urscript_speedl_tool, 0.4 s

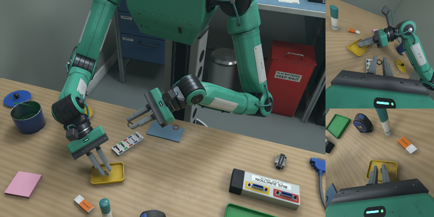R -162 707 510, 50 71 -49, -84 27 -46, 12. L -84 621 625, -87 41 -28, -44 -39 81, 17. Camera 740, 1 67 74, 100 -2 0

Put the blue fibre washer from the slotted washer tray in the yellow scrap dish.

speedl(in_tool([0.035, -0.022, -0.048, 0.04, -0.03, 0.10]), a=5) # right
rq_move(190) # right
speedl(in_tool([0.000, 0.000, 0.000, 0.00, 0.00, 0.00]), a=5) # left
rq_move(222) # left
